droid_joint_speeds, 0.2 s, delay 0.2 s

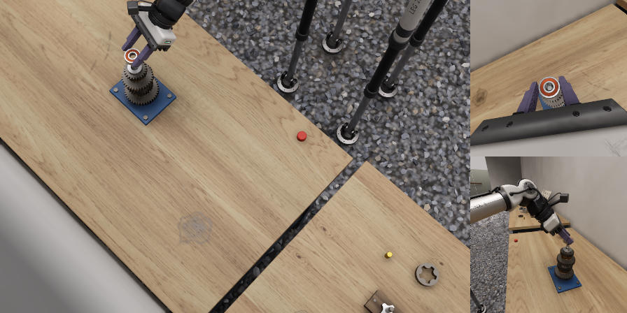R joints 87 83 -80 117 57 -70 -133, 770 -250 229, 69 -17 -71, -25 -97 -1, 41. Torso joints 670. Base. Camera 1119 390 1528, -24 -20 -95, -69 72 2

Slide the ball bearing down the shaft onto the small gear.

[-0.01, -0.01, -0.01, -0.01, -0.01, 0.00, 0.00, 0.72, 0.000, 0.000, 0.000, 0.00]
